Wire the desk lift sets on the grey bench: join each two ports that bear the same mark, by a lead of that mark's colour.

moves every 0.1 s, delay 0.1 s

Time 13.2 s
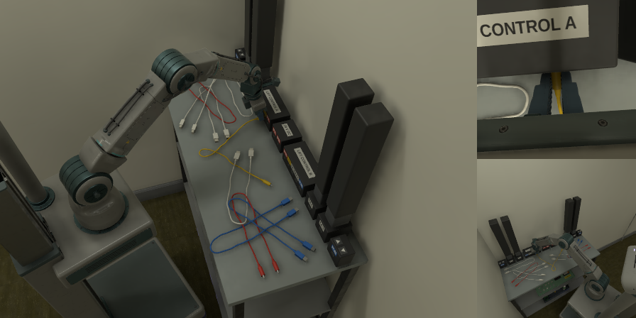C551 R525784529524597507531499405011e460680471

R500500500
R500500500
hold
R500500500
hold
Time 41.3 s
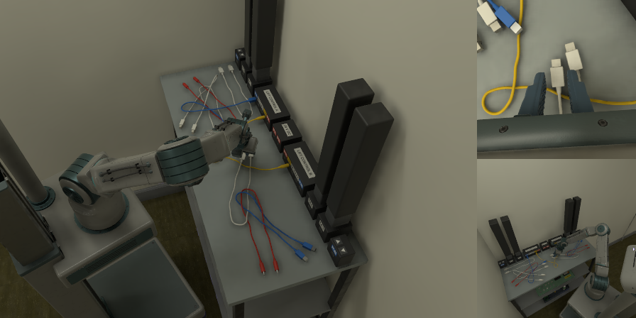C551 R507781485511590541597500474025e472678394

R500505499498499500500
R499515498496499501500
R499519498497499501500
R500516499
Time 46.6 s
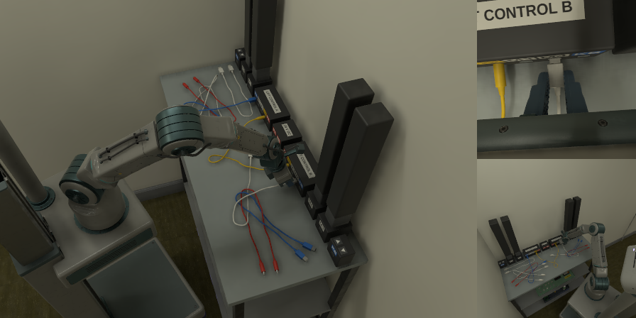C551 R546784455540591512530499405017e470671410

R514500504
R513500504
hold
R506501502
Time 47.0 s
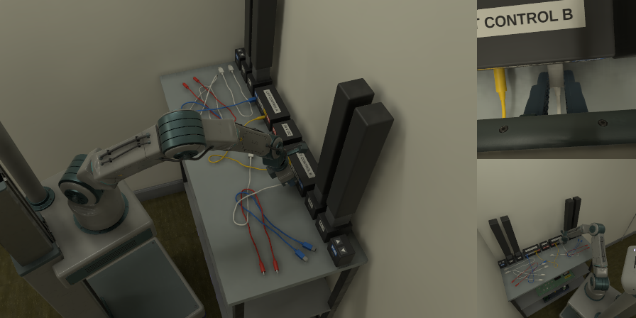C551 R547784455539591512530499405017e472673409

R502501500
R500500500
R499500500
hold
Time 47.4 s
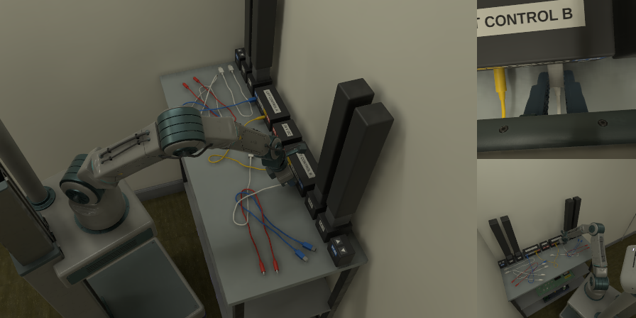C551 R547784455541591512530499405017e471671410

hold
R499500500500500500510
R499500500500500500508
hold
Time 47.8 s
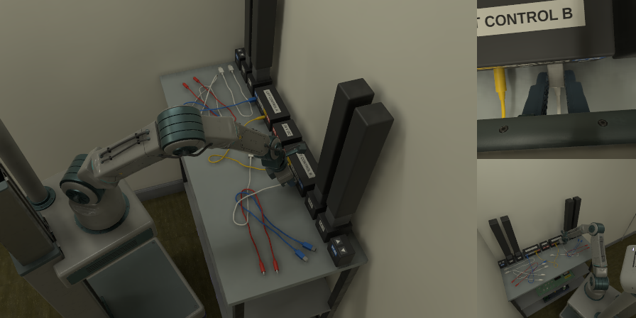C551 R547784455541590512531499405026e470671410

hold
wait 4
R501499500
hold
R500500500
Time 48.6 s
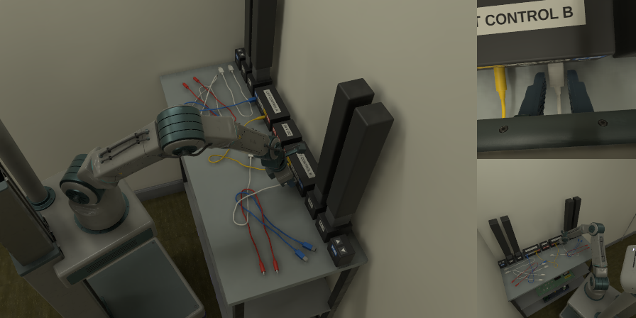C551 R547784455541590512531499405025e470671410

hold
hold
R495489498
R490479499500498500500
R484477508500488500500
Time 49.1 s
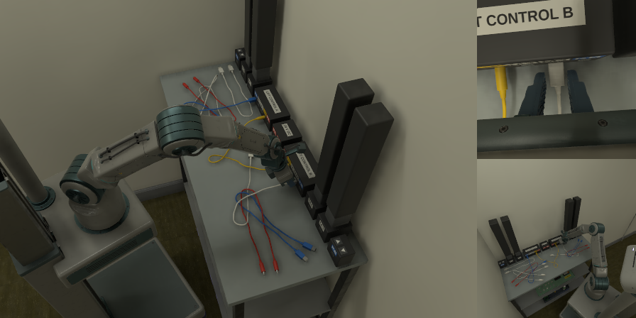C551 R546783455541590512531499405025e469670410

R480482519500478500515
R474489529500470500500e499507470
R468495536501466501500
R466501538501464501500
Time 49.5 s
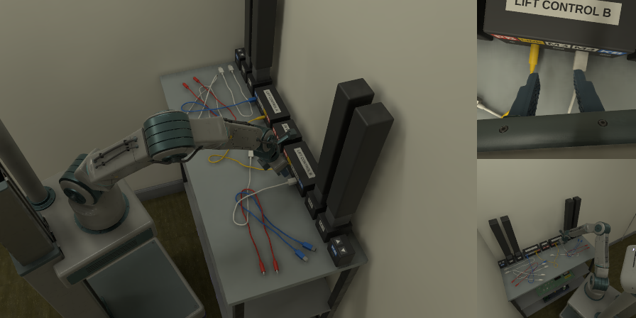C551 R537775462536590523557499418040e466668401

R466505539500464500500
R466508539500464500500
R467511537500465500500e523537490
R475514528501471501500e522537494
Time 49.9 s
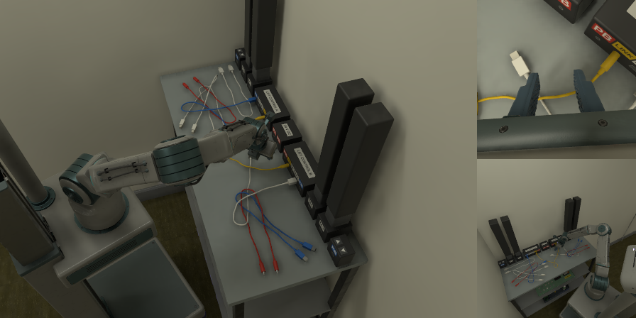C551 R522776479518591538591499459040e472678393

R483514519501478501500e517529499
R491509510500488500500e509516501
R497503503
hold
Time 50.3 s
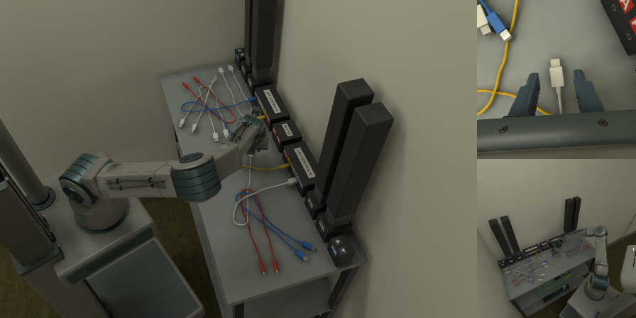C551 R514782488504591542600500491040e479690392

hold
R500510500499498500490
R500519501499497500500
R500519501
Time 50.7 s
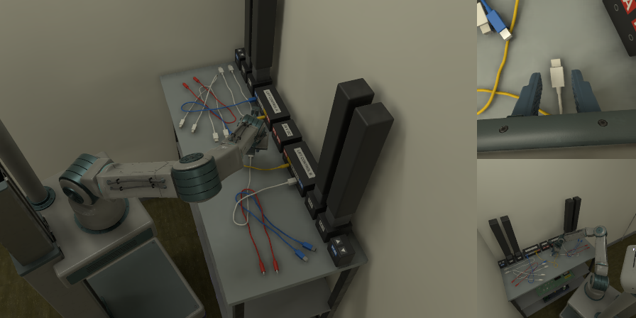C551 R514783488503591541600500493030e479691392

R500513500499500500500
R499507499
R500504500500500500500
R500502500
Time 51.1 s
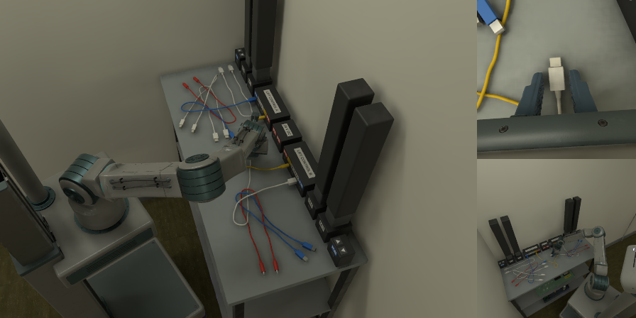C551 R514789489503591540600500494030e481694394

R500501500
R500500500500500500470
hold
R500500500
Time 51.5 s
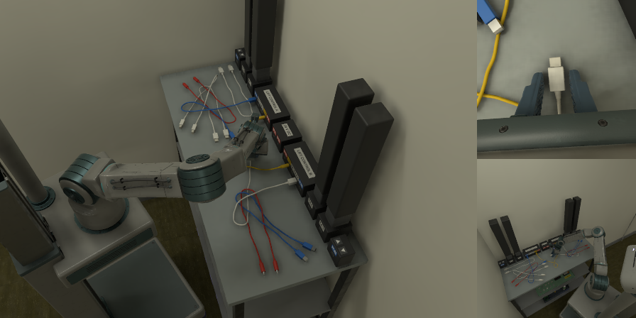C551 R514790489502591541600500494024e482694394

hold
hold
hold
R500490500
R501481498500501500500
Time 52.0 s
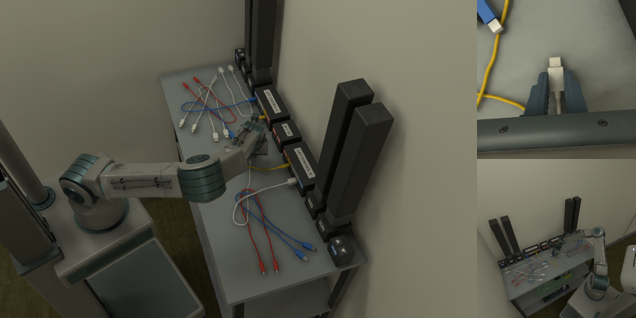C551 R514790489502591541600500494017e482694394

R505478487500508500500
R511481475500515500500e483479485
R516486463500521500500e480478482
R520490456500524500500
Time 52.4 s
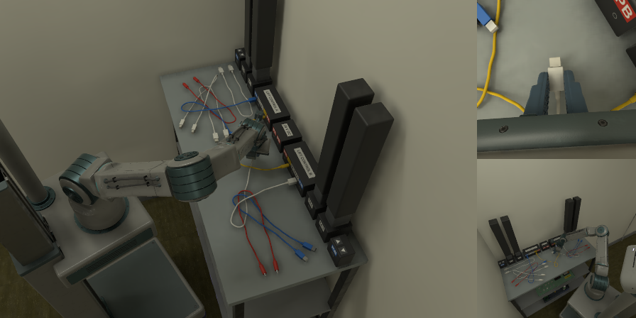C551 R517781481509591540598500478017e476687390

R521494452500525500500
R521497452500525500500
R522498452500525500500
R523499452500525499500e484484496
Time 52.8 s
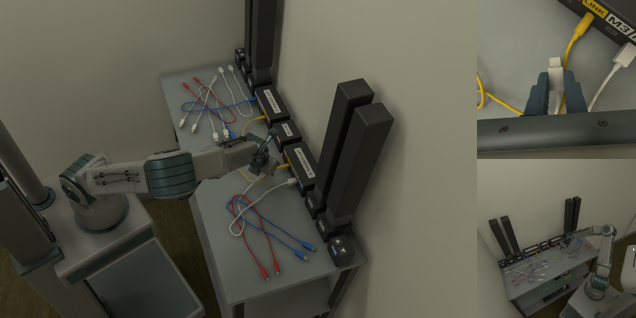C551 R527779460523591534583500443017e467677385

R523500452500525499500e488487499
R524502452500525500500
R525503454500525500500
R525505456500524499500
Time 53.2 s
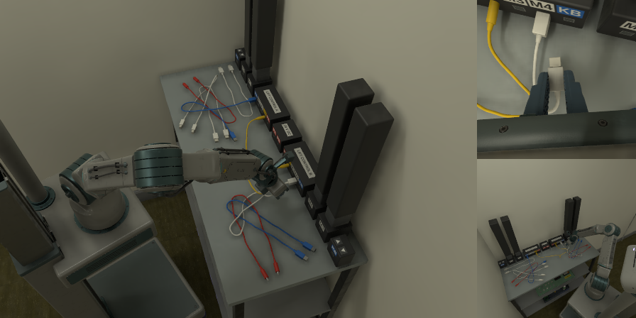C551 R537779439535591524555501417017e461671384

R522507466499520499500
R517508477499515500500
R510506489499508500500
R503502496
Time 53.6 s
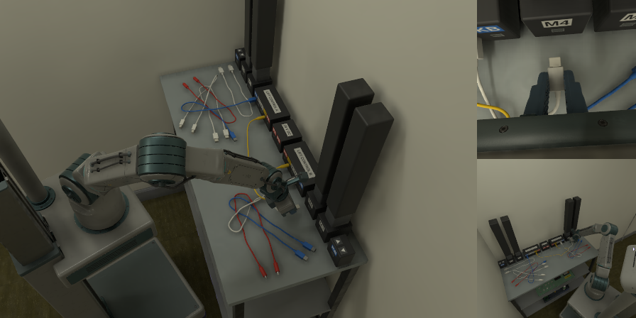C551 R545782426540591513531500405017e463670389

hold
hold
R510501504
R520502507500499501500
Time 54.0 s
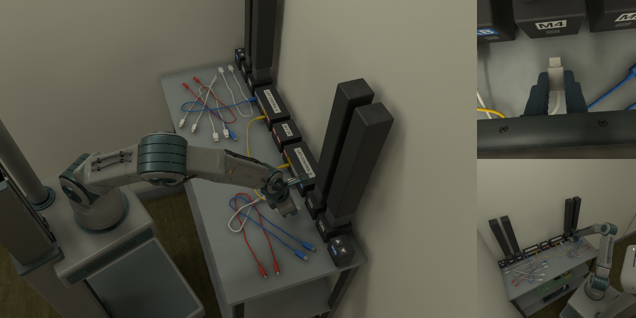C551 R546782426541591512530499405017e463670390

R518504506e512517495
R511505503
R507503501
R506503502
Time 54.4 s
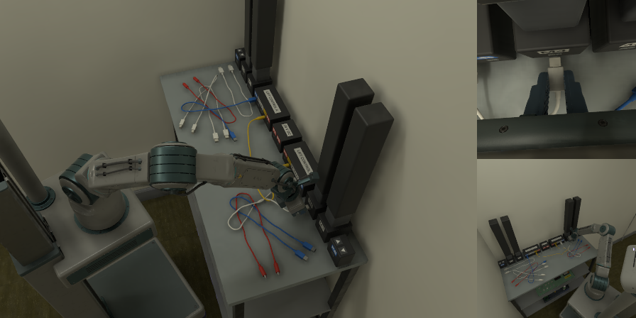C551 R553784428540591513531500405017e468676388

R505502502
R505499502
hold
hold
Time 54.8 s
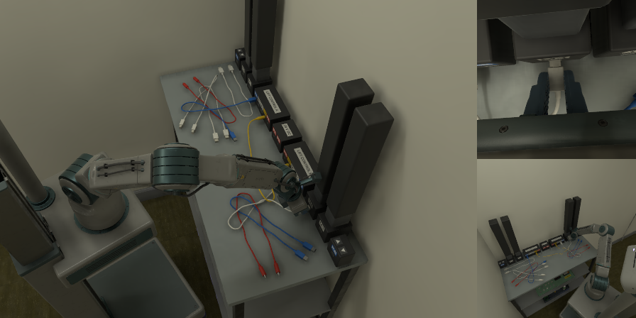C551 R554785428539591512531500405017e469678389

R503500501
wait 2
R505500502
R508500503
R511500504
R514500505
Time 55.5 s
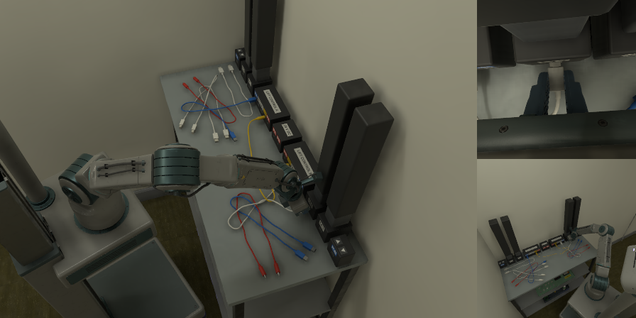C551 R555785428539591512531500405017e470678389

R513500505
R509500504
R506500502
R501500501
